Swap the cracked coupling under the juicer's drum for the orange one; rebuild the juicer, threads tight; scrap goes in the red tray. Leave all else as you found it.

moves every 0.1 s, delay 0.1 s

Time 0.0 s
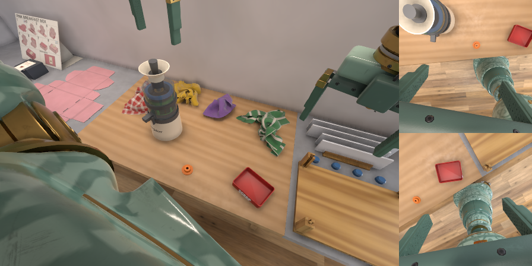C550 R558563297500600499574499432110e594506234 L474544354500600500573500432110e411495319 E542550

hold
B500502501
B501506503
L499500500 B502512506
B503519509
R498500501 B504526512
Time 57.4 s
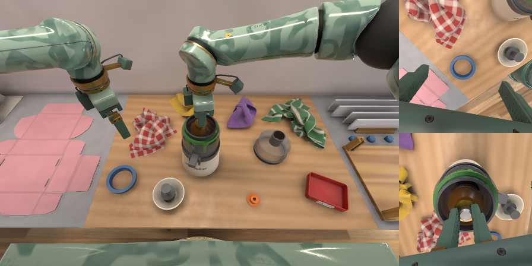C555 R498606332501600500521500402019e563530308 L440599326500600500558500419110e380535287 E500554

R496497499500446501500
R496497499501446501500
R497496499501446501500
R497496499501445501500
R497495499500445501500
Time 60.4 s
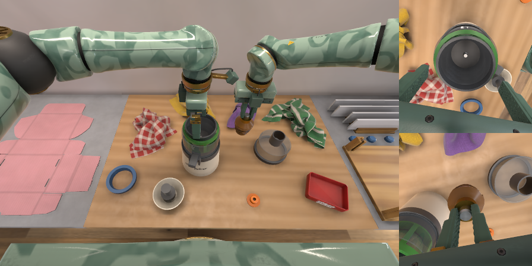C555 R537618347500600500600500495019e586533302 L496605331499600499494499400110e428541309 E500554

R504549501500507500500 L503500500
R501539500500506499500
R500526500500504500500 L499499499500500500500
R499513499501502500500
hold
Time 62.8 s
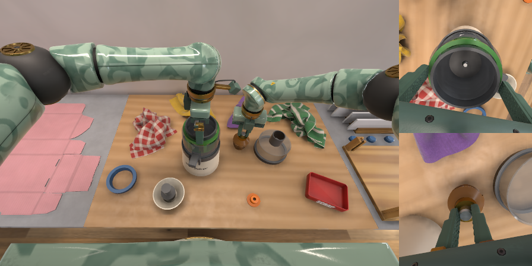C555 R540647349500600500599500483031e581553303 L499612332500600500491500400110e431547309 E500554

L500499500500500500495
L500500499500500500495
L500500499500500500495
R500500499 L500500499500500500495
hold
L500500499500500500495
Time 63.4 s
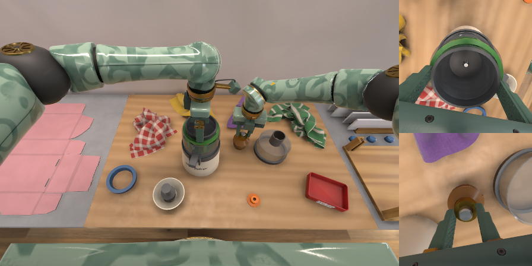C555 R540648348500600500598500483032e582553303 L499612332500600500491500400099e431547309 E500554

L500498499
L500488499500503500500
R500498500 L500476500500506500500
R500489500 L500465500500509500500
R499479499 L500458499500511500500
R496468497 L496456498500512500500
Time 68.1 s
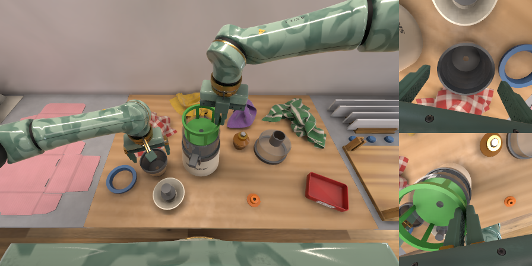C555 R512603329500600500598500483005e576523304 L455641322500600501403500477106e393572288 E500554

R531479491 L514450503499516500492
R543490487 L523454504499517500500
R549498485 L532461506500518501491
R550502485 L540470509500518501500
R547510486 L546480510500518500492
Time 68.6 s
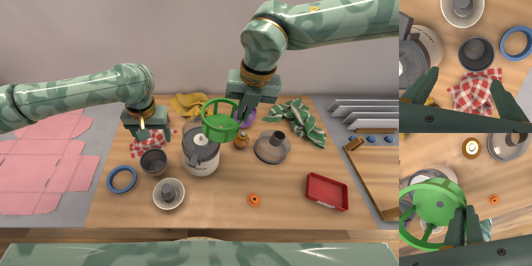C555 R526594325500600500598500483005e592517296 L462618324500600500400500502081e397559297 E500554

R541523487 L550489510500516500500
R532536490 L552495511500515500494
R521544494 L550501511500513500500
R513549496 L542504510500511499497
R510550497 L532505507500508499500
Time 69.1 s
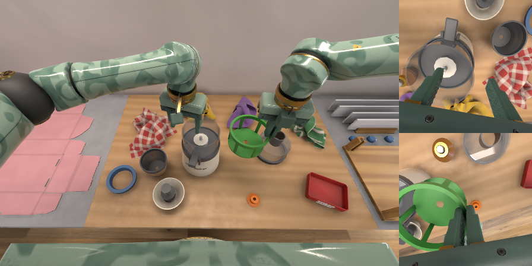C555 R547608319500600500598500483005e607525288 L489611330499600500406499534067e421557306 E500554

R510550496 L519503504501505499500
R511550496 L508501501
R510549496
R510547497
R508541497
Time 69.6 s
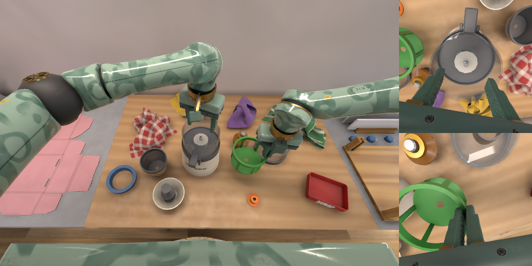C555 R553635317500600500598500483005e607539290 L499612332500600500409500542064e431559307 E500554

R506530498
R504517498
R502507499
hold
hold
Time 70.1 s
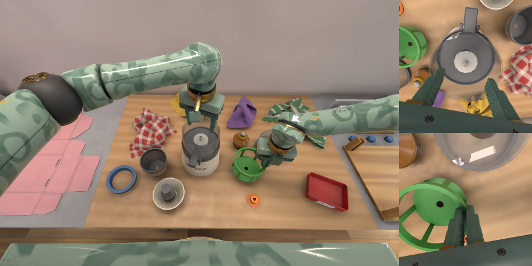C555 R556648316500600500598500483005e606548290 L499612332500600500409500542064e431559307 E500554

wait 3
R499499500
hold
hold
R500499499
hold
R500504499 L500504500
R500512499 L500512500e502511497
R500516500 L500521499e502517495
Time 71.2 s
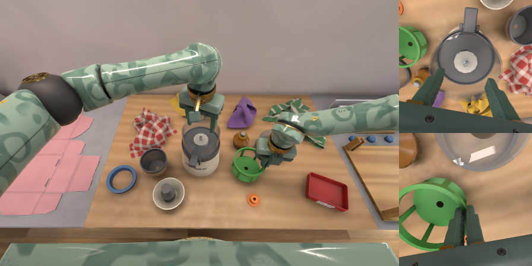C555 R555649316500600500598500483005e606548290 L499613332500600500409500542064e431559307 E500554

R500513500 L499528499e502520494
R500507500 L499531499
L499532500500500500500
L500528500
L500522500
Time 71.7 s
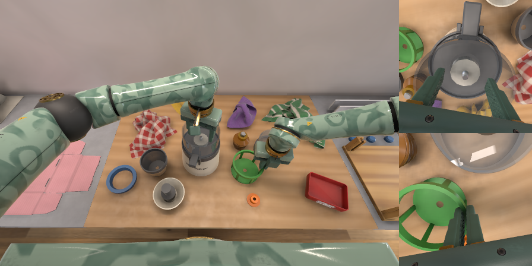C555 R555654316500600500598500483005e605551291 L499627332500600500409500542064e432569304 E500554

L500514500
hold
hold
hold
R500501499
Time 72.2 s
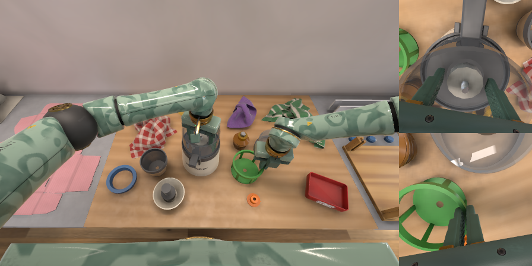C555 R555654316500600500598500483005e605551291 L499634332500600500409500542064e433573302 E500554

R500500499500500500516 L500499500500500500460
L500499500500500500460
L500500499500500500460
L499500500500500500490
R499497500 L499500500500496500490
R499488500 L499499500500478500490
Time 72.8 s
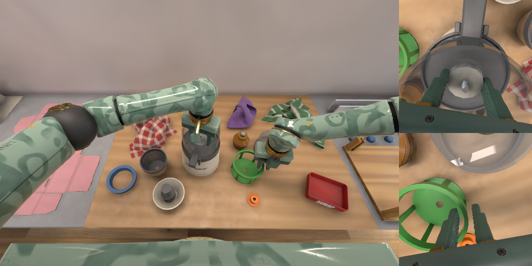C555 R555654316500600500598500483021e604551291 L499634332500600500409500542050e433572302 E500554

R500477500500500500505 L499499500500459500500
R500464503 L499499500500448500500
R501454506500500500510 L499499500500445500500
R501448510 L499499500500445500500
R502448512500500500507 L499499500500446500500
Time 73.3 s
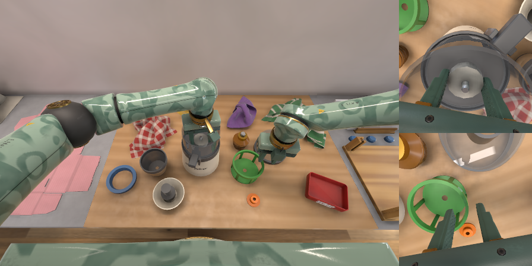C555 R555643317500600500598500483034e608543289 L499634332500600500401500484050e433571303 E500554

R501448513 L499499500500445500500
R501451512499500500503 L499499500500446500500
R501461509 L499499500500447500500
R501473507 L499499500501446500500
R500486503 L499499500501446500500
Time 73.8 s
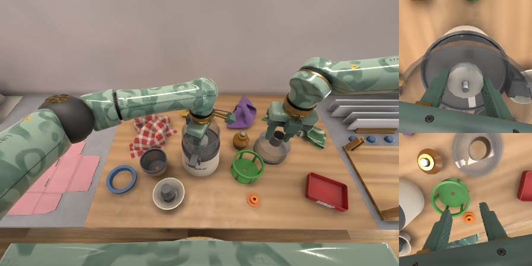C555 R557615323499600500598501483044e611529286 L499634332500600500466500406050e433568304 E500554

L499499499501446500500
L499499499501446500500
L499499499501446500500
R500499499 L499499499501446500500
L499499499501446500500
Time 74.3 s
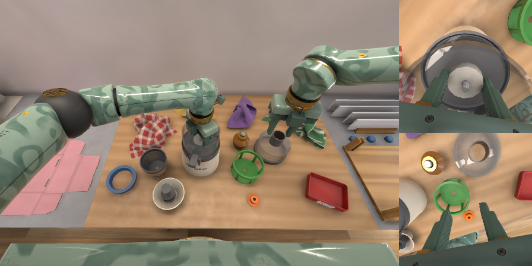C555 R557612324500600500598500483044e611527285 L499633332500600499559499420050e433565305 E500554

L499499499501446500500
L499499499500446500500
L499499499500446500500
L500499499500446500500
L500499499500446500500
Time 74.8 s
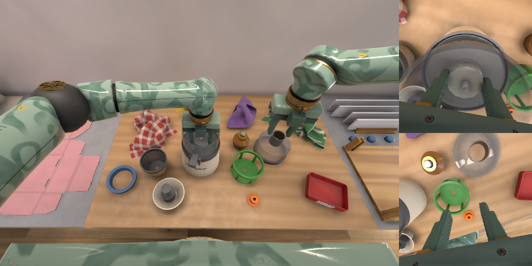C555 R557612324500600500598500483044e611527285 L499633332500600500600500504050e433562306 E500554

L500499499500445500500
L500499499500446499500
L500499499500450499500
L500499499500467500500
hold
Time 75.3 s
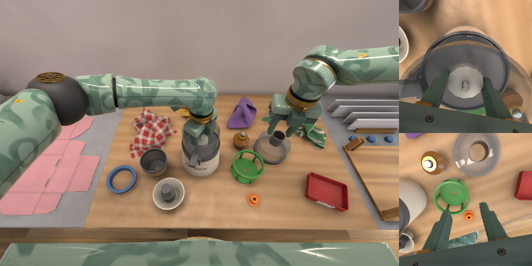C555 R557612324500600500598500483044e611527285 L499633332500600500554501584050e433558307 E500554

L500499499501498500500
hold
hold
L500499499501500500514
hold
hold
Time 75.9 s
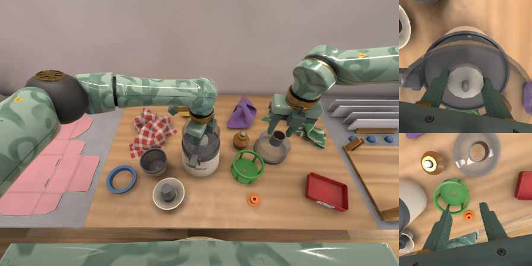C555 R557612324500600500598500483044e611527285 L499633331500600500544501590050e434558307 E500554

hold
L500500500500504500500
L500500500500523500500
L500500500500544500500
L500499500500555500500
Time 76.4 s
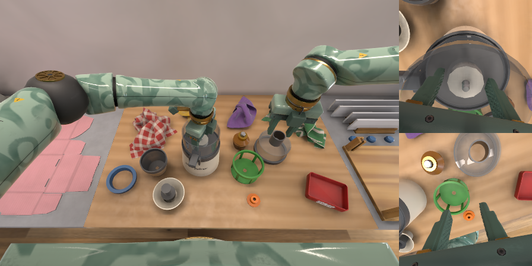C555 R557612324500600500598500483044e611527285 L499633331500600500549500587064e434558307 E500554

L500499500500556500500
L499500499500557500500
L499500499500558501500
L500500500500557501500
L500500500500557500500
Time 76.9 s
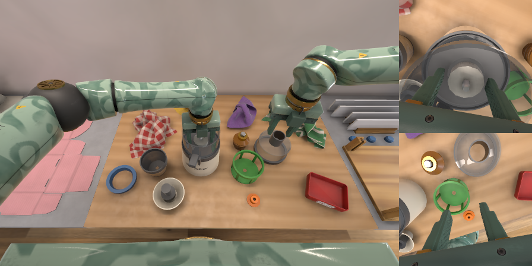C555 R557612324500600500598500483044e611527285 L499633332500600500600500497064e433562306 E500554

L500500499500557500500
L500499499500557501500
L500499500500557501500
L500499500500557500500
L499500499500557500500
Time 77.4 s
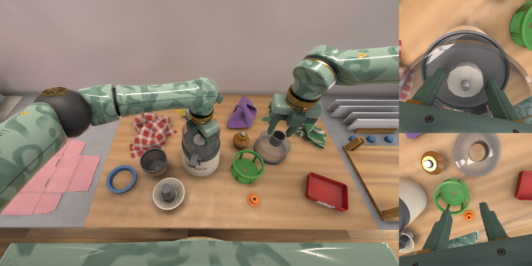C555 R557612324500600500598500483044e611527285 L499633332500600500558500419064e433566305 E500554

L499500499500557500500
L500500500500557500500
L501500500500557500500
L500500499501557501500
L499499500501557500500
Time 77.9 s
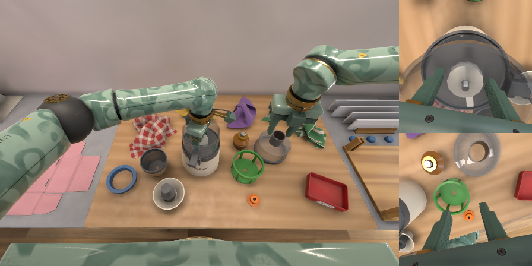C555 R557612324500600500598500483044e611527285 L499633332500600499451500413064e433569304 E500554

L500499500500556500500
L500500499500557501500
L500500499500557500500
L500500500500556500500
L500500500500556500500
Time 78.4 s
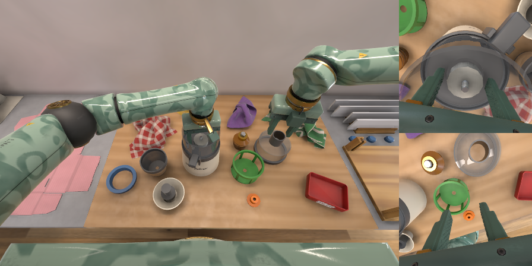C555 R557612324500600500598500483044e611527285 L499633332500600500400500498064e433571303 E500554

L500500499500557500500
L500499499500557500500
L500499500500557500500
L500499500500557500500
L500500499500553500500
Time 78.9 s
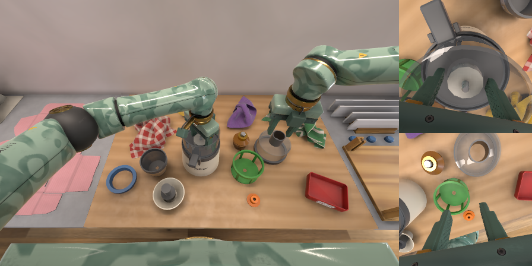C555 R557612324500600500598500483044e611527285 L499633332500600500446500584064e433574302 E500554

L500500499500534500500
L500500500500513500500
hold
hold
L500499499500499500460
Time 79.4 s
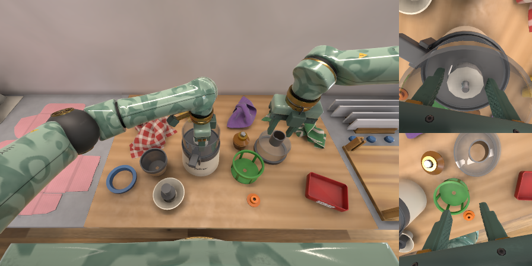C555 R557612324500600500598500483044e611527285 L499633332500600500494500600064e433575301 E500554

L500499499500499500460
L500499500501500500460
L500499499500500500490
L500499499500496500490
L500499499500477500490
